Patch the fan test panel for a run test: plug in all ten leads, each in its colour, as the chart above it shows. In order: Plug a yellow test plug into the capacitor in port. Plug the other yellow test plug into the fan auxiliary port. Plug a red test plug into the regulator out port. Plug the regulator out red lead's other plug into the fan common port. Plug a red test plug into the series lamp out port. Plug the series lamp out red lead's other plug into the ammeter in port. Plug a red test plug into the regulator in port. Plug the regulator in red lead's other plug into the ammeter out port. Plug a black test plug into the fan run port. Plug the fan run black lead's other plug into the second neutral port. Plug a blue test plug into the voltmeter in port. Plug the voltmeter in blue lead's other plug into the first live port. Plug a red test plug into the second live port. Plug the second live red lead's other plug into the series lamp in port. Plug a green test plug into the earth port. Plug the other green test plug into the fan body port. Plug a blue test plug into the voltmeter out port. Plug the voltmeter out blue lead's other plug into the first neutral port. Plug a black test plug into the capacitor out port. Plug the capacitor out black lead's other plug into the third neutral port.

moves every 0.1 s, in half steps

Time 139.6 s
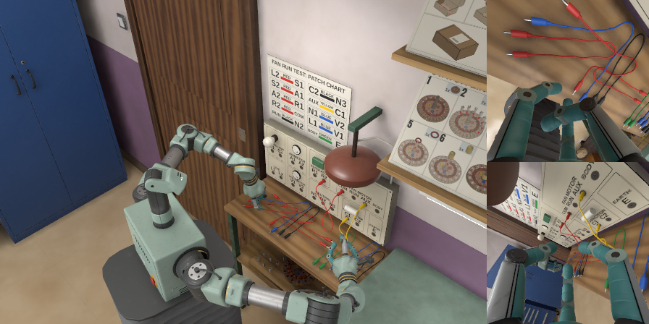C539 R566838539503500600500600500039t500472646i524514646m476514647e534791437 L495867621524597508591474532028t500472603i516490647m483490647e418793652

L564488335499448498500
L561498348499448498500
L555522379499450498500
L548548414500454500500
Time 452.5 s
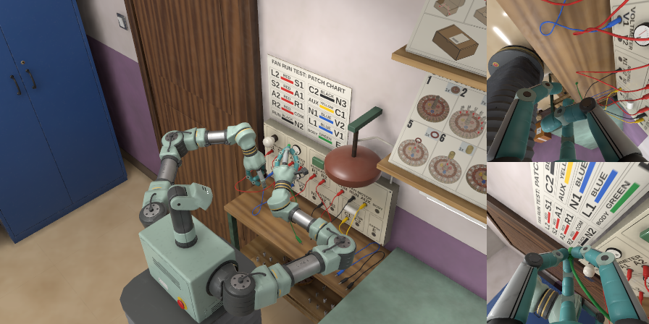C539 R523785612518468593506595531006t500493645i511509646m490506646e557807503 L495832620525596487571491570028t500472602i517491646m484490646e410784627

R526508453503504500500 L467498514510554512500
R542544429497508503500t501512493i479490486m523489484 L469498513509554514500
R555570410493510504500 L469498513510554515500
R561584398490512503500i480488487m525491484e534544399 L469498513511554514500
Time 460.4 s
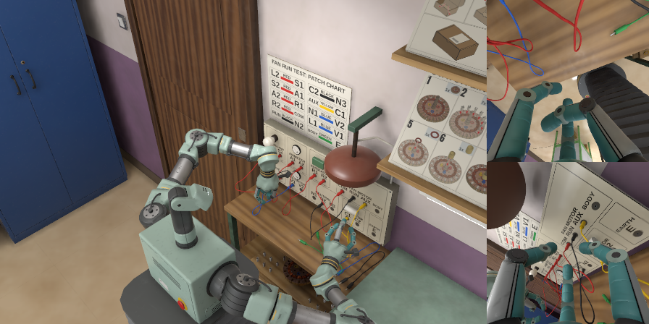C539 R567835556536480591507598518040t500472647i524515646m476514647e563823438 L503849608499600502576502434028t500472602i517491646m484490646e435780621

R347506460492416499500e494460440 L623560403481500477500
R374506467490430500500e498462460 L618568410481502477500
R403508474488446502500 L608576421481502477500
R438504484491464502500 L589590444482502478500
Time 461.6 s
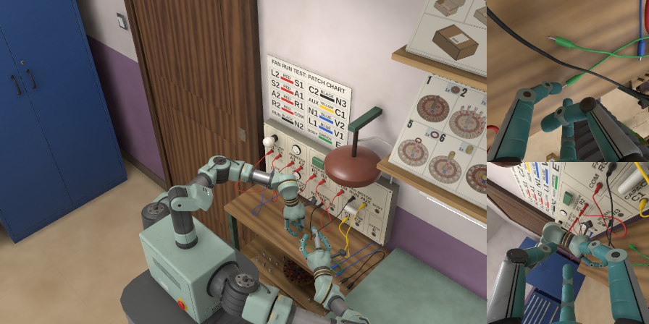C539 R542837549491486599498599514040t500472647i524514646m476514647e562817429 L532877590519597483573474436028t500472602i517491646m484490646e452807614

L496498501
hold
hold
hold
R496496501
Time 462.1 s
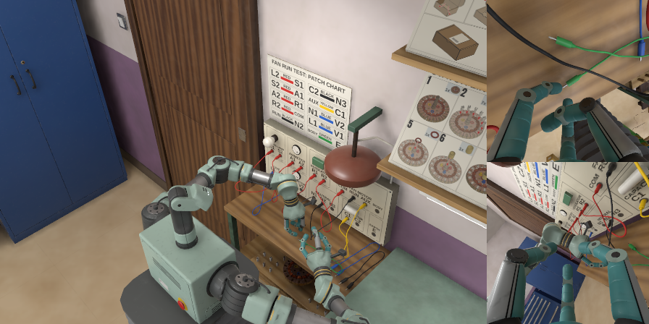C539 R542837549491486599498599514040t500472647i524514646m476514647e562817429 L532877591520597483572474436028t500472602i517491646m484490646e452807614

R494496502 L496496501
hold
hold
hold
L497498500
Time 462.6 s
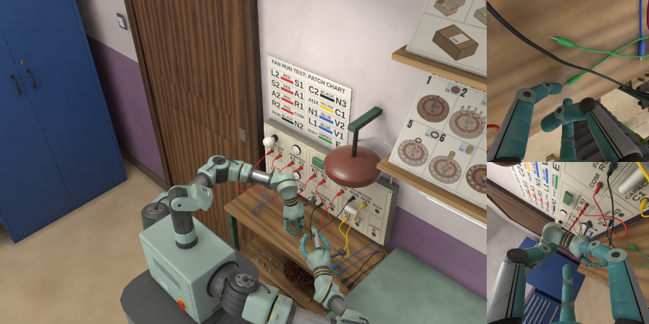C539 R541836550491486599499599514040t500472647i524514646m476514647e562817429 L532877591520597483572474436028t500472602i517491646m484490646e452807614

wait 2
L499504496
L502512490
L509526482500498500500
L512538477
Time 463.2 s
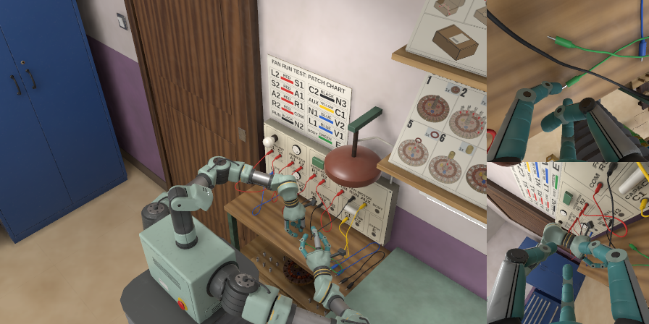C539 R541836550491486599498599514040t500472647i524514646m476514647e562817429 L532878590520597483572474436028t500472602i517491646m484490646e452808613

L514544476
L512542480500498500500
L507534486
L502524493
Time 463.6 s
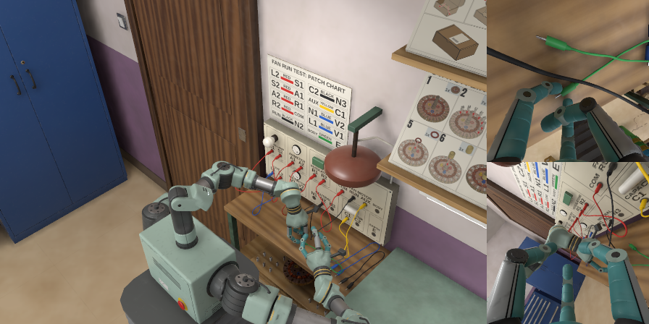C539 R541836550491486599498599514040t500472647i524514646m476514647e562817429 L535885587520597483573474437028t500472602i517491646m484490646e455812611

hold
hold
Lm499499501
Li500499501
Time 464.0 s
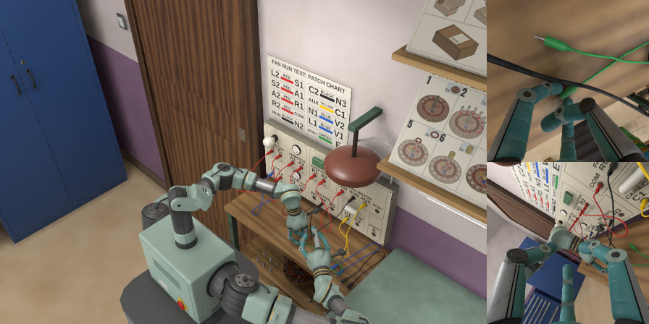C539 R541836550491486599499599514040t500472647i524514646m476514647e562817429 L535886586520597483573474437028t500472602i516491646m484491646e456813610

Li501499502m498498502
Li501498502m498498503
Li492504500m508504500
Li483510490m517509490
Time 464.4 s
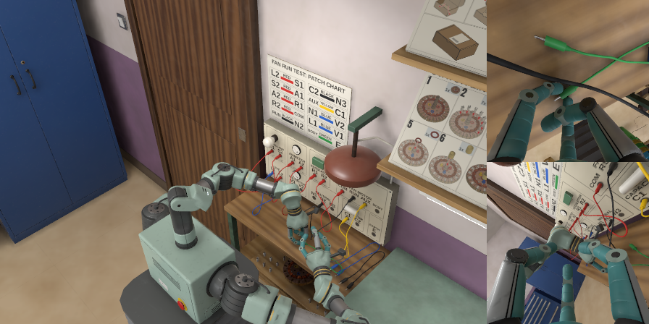C539 R541836550491486599499599514040t500472647i524514646m476514647e562817429 L535886586520597484573474437022t500472602i513493647m487493647e456813610

Li485509490m515508490
Li490503493m511503493
Li491499496m510500496
L496496498
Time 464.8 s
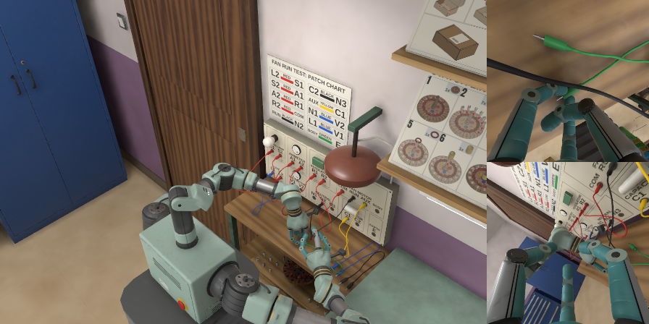C539 R541836550491486599498599514040t500472647i524514646m476514647e562817429 L535887586520597483573474437018t500472602i512497644m489497644e456814610

Lt500500498
hold
hold
hold
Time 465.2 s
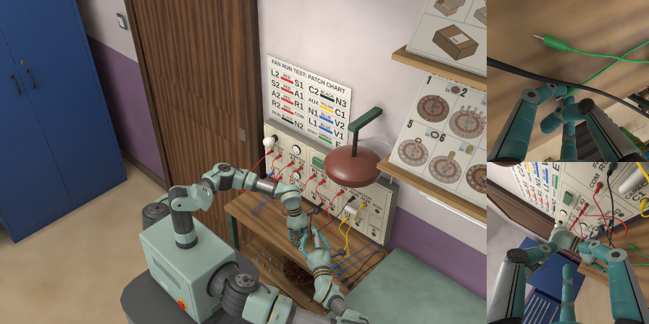C539 R541836550491486599498599514040t500472647i524514646m476514647e562817429 L535887586520597483573474437018t500472600i511496644m489497644e456814610

L497490500
L496480501
L487460506502504499500
L476440515505512496500
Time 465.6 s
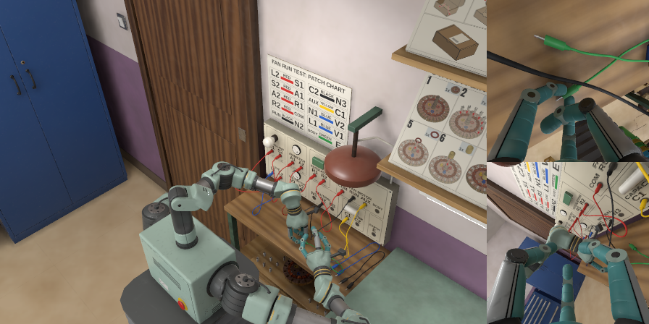C539 R541836550491486599498599514040t500472647i524514646m476514647e562817429 L534884587520597483573474437018t500472600i511496644m489497644e455813611

R494498505 L450420531511524494500
R487496513 L427410547517538489500
R471496534 L412396557521554485500
R453494560 L409384560526564481500
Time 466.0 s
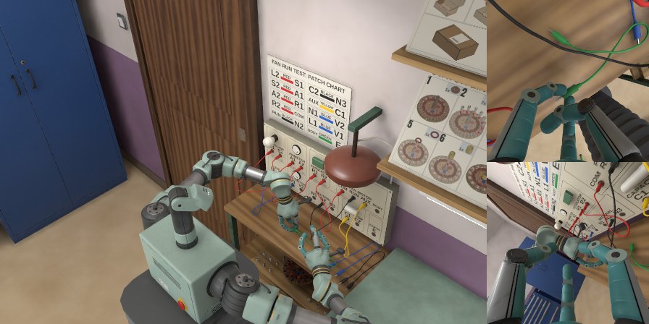C539 R540836552491486599498599514040t500472647i524514646m476514647e563817431 L525871593523597488558476422018t500472600i511496644m489497644e446803618

R429494590 L421366555526574475500
R413492614e518534644 L434354549528576471500
R400494630 L448352541527574473500
R396496638499500498500 L457362533524568475500
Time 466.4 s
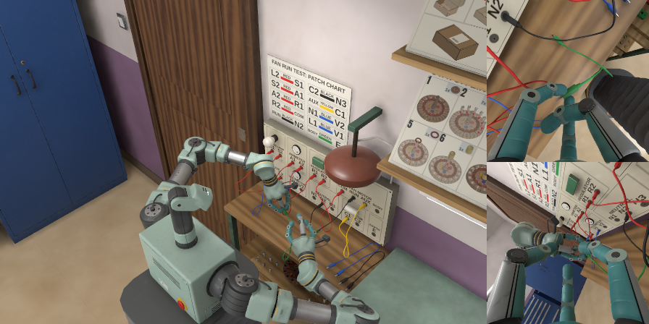C539 R528836568491485598498599515040t500472647i524514646m476514647e565823448 L516850601532594491521483404018t500472600i511496644m489497644e430790624

R405502633 L468392524517552480500
R420510623 L479426515513536487500
R442518605e474528625 L488458507506520492500
R462526589e474524600
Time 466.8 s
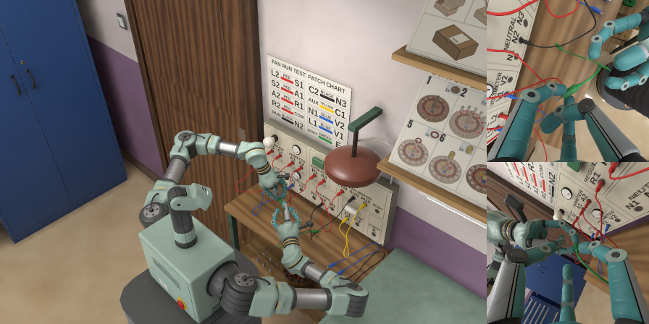C539 R516838587491486599499599514040t500472647i524514646m476514647e562828472 L513839603537592490501489401018t500472600i511496644m489497644e423783625

R480526566 L497488500502504499500
R489522546
R495514525
R496506511
